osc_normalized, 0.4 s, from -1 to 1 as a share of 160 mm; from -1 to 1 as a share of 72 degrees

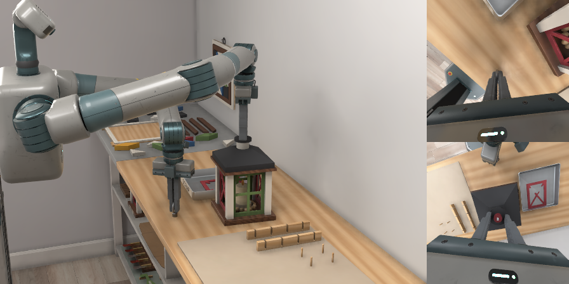R 704 -11 275, 0 -1 -100, 34 94 -1, 39. L 480 21 31, 0 0 -100, 86 -50 0, 5. Base. Camera 89 -1940 918, 25 92 -31, 97 -26 -1

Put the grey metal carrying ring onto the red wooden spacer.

[0.001, -0.005, 0.090, 0.000, 0.000, 0.000, 0.39, 0.000, -0.002, 0.006, 0.000, 0.000, 0.000, 1.00, 0.000, 0.000, 0.000]
